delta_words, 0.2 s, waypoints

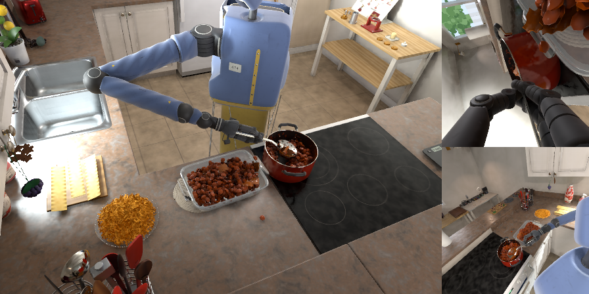R 216 952 1017, 96 23 -12, -17 90 41, 0, tips 0 3 173, 15 1 177, -15 4 177. Base. Camera 1093, 3 71 70, 100 -4 0

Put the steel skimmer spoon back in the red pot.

R down 3 tipaway 0t500516490i500483491m500484491 B500500500
